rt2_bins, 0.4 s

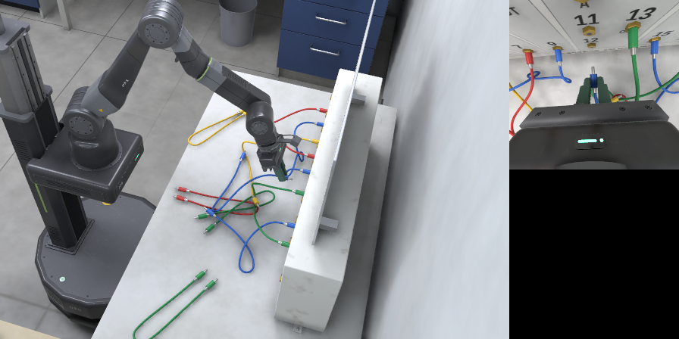R 674 27 919, 39 0 -92, 1 -100 0, 12. Base. Camera 805 -1040 2190, -13 64 -76, 96 27 6

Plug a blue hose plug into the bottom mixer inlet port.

0 150 128 100 128 128 128 255 128 128 128
